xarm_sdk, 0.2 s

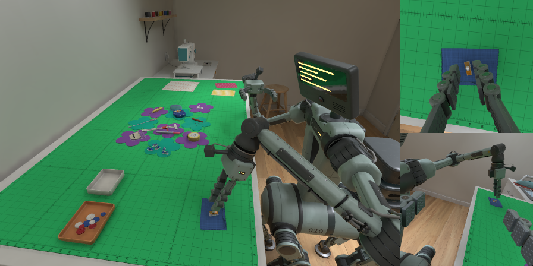R 349 -73 1053, -15 99 -7, 99 15 3, 116. L 495 400 920, 35 12 -93, 32 -95 0, 22. Camera 467 869 1406, 13 -86 -49, -99 -15 -1
right.set_servo_cartesian([348.7, -73.0, 1052.8, 156.3, -85.6, 122.5])
right.set_gripper_position(850)
left.set_servo_cartesian([494.6, 400.0, 919.8, -179.9, -22.0, 18.7])
left.set_gripper_position(164)

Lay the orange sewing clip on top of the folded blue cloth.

right.set_servo_cartesian([348.6, -73.1, 1052.9, 156.2, -85.6, 122.6])
left.set_servo_cartesian([484.8, 396.6, 958.8, -179.9, -22.0, 18.7])
left.set_gripper_position(457)
